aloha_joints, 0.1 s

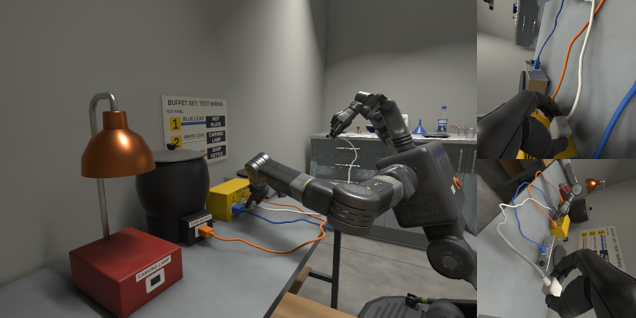R joints 137 51 -58 113 111 -82 -27, 477 -135 263, 55 -1 -84, 1 100 -1, 24, tips 15 27 124, 23 66 125, 7 66 125, -10 43 56, -22 42 51. L joints 86 94 -52 104 124 -59 -89, 535 429 47, 56 8 -82, -15 99 -1, 30, tips 15 -25 124, 24 -69 125, 6 -70 124, -10 -43 56, -22 -42 51. Torso joints 51. Base. Camera -83 1124 379, 69 -70 -17, -72 -70 -2
[1.501, 1.645, -0.903, 1.808, 2.160, -1.031, -1.546, 0.31, 0.015, -0.025, 0.124, 0.024, -0.069, 0.125, 0.006, -0.070, 0.124, -0.010, -0.043, 0.056, -0.022, -0.042, 0.051, 2.397, 0.894, -1.017, 1.964, 1.933, -1.431, -0.470, 0.25, 0.015, 0.027, 0.124, 0.023, 0.066, 0.125, 0.007, 0.066, 0.125, -0.010, 0.043, 0.056, -0.022, 0.042, 0.051, 0.051, 0.000, 0.000, 0.000]

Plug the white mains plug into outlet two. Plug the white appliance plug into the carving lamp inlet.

[1.502, 1.636, -0.901, 1.792, 2.159, -1.040, -1.555, 0.15, 0.019, -0.062, 0.108, 0.021, -0.049, 0.118, 0.005, -0.052, 0.117, -0.010, -0.042, 0.056, -0.022, -0.042, 0.050, 2.397, 0.894, -1.017, 1.963, 1.934, -1.432, -0.470, 0.09, 0.019, 0.065, 0.107, 0.021, 0.047, 0.118, 0.006, 0.049, 0.118, -0.011, 0.042, 0.056, -0.022, 0.042, 0.050, 0.051, 0.000, 0.000, 0.000]
